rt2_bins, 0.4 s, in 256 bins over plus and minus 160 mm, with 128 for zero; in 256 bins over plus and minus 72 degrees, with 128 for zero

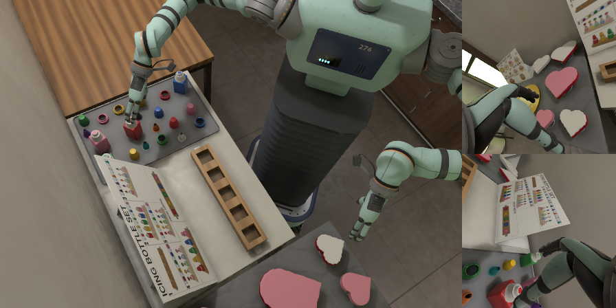R 288 -539 189, 11 -14 -98, 99 4 11, 81, tips 13 -10 103, 18 89 104, 3 90 105. L 434 155 243, 0 0 -100, -100 0 0, 81, tips 13 10 103, 18 -89 104, 3 -90 105. Base. Camera 800 -135 1137, -44 -8 -90, -31 95 7

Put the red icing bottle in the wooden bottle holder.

0 99 125 125 141 137 119 0 128 128 128 128 128 128 128 128 128 128 128 128 128 128 128 0 128 128 128 128 128 128 128 128 128 128 128 128
